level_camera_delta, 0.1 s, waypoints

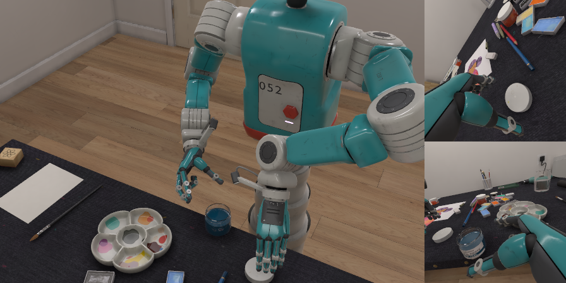R -20 608 640, 55 42 -72, -78 -4 -62, 63, tips 10 -8 81, 16 69 82, 4 70 83, -7 26 44, -14 25 39. L 81 606 495, 0 100 0, 18 0 98, 63, tips 10 8 81, 14 -69 82, 3 -70 83, -8 -70 80, -19 -69 68. Camera 661, 0 61 79, 100 1 0

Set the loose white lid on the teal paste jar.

R503511487500500500500t500500500i500500500m499500500r500500500l500500500 L496510496500499502500
